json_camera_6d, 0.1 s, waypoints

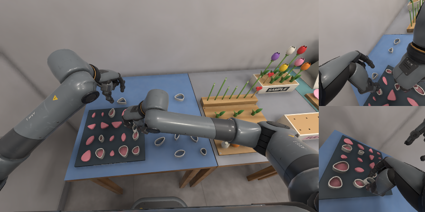R -109 90 623, 1 62 78, -93 -28 24, 7, tips 16 29 123, 25 61 125, 6 45 65, -13 42 58. L -171 -48 557, -1 61 79, -34 74 -58, 30, tips 17 -14 123, 26 -78 125, 6 -43 75, -13 -40 66. Base. Head -2 52. Camera 617, 0 -61 -79
{"right": {"position": [-0.109, 0.090, 0.623], "rotation": [-0.370, 0.732, -0.573, -0.929, -0.284, 0.236], "gripper": 0.007, "thumb": [0.016, 0.029, 0.123], "index": [0.025, 0.061, 0.125], "middle": [0.006, 0.045, 0.065], "ring": [-0.013, 0.042, 0.058]}, "left": {"position": [-0.171, -0.048, 0.557], "rotation": [0.941, 0.271, -0.202, -0.338, 0.743, -0.577], "gripper": 0.030, "thumb": [0.017, -0.014, 0.123], "index": [0.026, -0.078, 0.125], "middle": [0.006, -0.043, 0.075], "ring": [-0.013, -0.040, 0.066]}, "base": [0.000, 0.000, 0.000], "head": [-0.030, 0.909]}

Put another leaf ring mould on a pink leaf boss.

{"right": {"position": [-0.163, 0.105, 0.616], "rotation": [-0.510, 0.682, -0.524, -0.860, -0.398, 0.320], "gripper": 0.000, "thumb": [0.018, 0.035, 0.121], "index": [0.025, 0.055, 0.123], "middle": [0.006, 0.045, 0.065], "ring": [-0.013, 0.041, 0.059]}, "left": {"position": [-0.190, -0.071, 0.535], "rotation": [0.958, 0.227, -0.178, -0.288, 0.758, -0.585], "gripper": 0.030, "thumb": [0.017, -0.014, 0.123], "index": [0.026, -0.078, 0.125], "middle": [0.006, -0.043, 0.075], "ring": [-0.013, -0.040, 0.066]}, "base": [0.000, 0.000, 0.000], "head": [-0.033, 0.908]}
